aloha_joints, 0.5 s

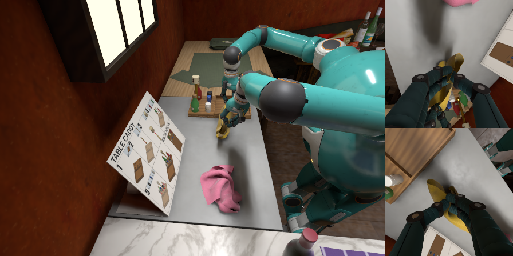R joints 90 66 -69 112 94 -89 -73, 436 -190 155, -1 0 -100, -76 65 1, 0, tips 0 -7 145, 12 3 147, -12 5 147. L joints 115 41 -93 111 -96 56 106, 439 -46 154, 24 -26 -94, 96 18 20, 0, tips 0 7 146, 12 -2 147, -12 -3 148. Torso joints 463. Base. Camera 484 719 711, 11 -78 -61, -99 -11 -4
[2.004, 0.724, -1.629, 1.930, -1.667, 0.986, 1.847, 0.00, 0.000, 0.007, 0.146, 0.012, -0.002, 0.147, -0.012, -0.003, 0.148, 1.577, 1.159, -1.204, 1.960, 1.647, -1.547, -1.282, 0.00, 0.000, -0.007, 0.145, 0.012, 0.003, 0.147, -0.012, 0.005, 0.147, 0.463, 0.000, 0.000, 0.000]

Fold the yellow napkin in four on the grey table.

[2.058, 0.780, -1.476, 1.592, -1.180, 1.263, 1.265, 0.00, 0.000, -0.010, 0.138, 0.012, 0.011, 0.141, -0.012, 0.011, 0.141, 1.736, 1.171, -1.147, 1.710, 1.784, -1.726, -1.812, 0.00, 0.000, 0.008, 0.137, 0.012, -0.011, 0.140, -0.012, -0.007, 0.141, 0.464, 0.000, 0.000, 0.000]
